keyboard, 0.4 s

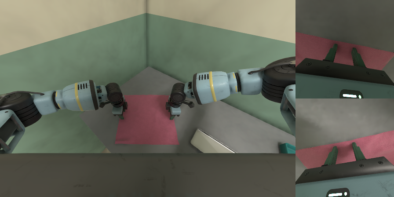R 148 557 311, 0 100 -1, 1 -1 -100, 46. L -161 558 314, 1 100 0, 0 0 100, 45. Base. Head 0 52. Camera 571, 0 78 62, 100 0 0

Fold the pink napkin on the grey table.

R> f3 x10 L> d1 f1 x10
